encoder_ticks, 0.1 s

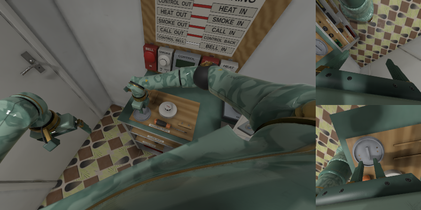R joints 65 16 -95 73 -136 84 -12, 455 -80 912, -1 0 -100, 76 -65 -1, 29. L joints 35 44 -42 121 111 -140 109, 359 231 1050, 0 0 -100, 0 100 0, 110. Torso joints 488. Base. Camera 90 -27 1512, 50 -21 -84, -38 -92 0
2783,2234,965,2875,498,3008,1907,29,2442,2548,1568,3430,3311,456,3287,110,488,0,0,2048

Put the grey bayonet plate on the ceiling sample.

2768,2212,966,2826,502,2988,1891,29,2442,2548,1568,3430,3311,456,3287,110,488,0,0,2048
